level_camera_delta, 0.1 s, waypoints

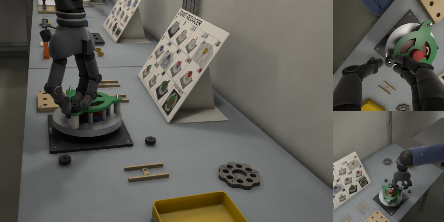R -189 332 756, 0 100 0, 51 0 86, 26, tips 0 -25 176, 15 24 178, -15 24 178. Base. Camera 450, 3 41 91, 100 -8 0

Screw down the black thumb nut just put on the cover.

R502500499500413500501t500500500i500500500m500500501 B500500500
